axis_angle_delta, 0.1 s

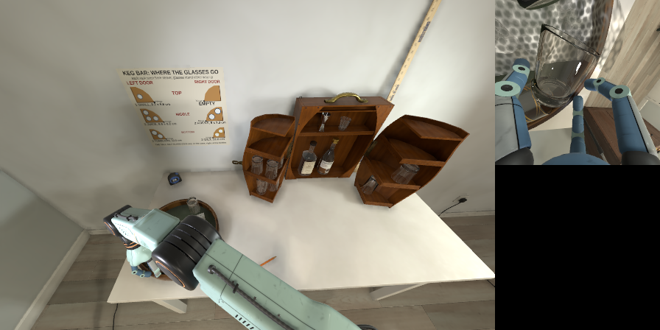R 260 550 61, -32 -15 -94, -94 15 29, 67, tips 0 -84 145, 18 11 147, -17 11 146. Base. Head -3 43. Camera 52 205 784, 73 -4 -68, -5 -100 0

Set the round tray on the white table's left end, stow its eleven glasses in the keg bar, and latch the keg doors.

position: -0.1 -0.2 -0.7; rotation: -1.00 -0.03 0.07 0.4; gripper: 6.9; index: 0.0 0.0 0.0; middle: -0.5 -0.3 0.2
base: 0.0 0.0 0.0
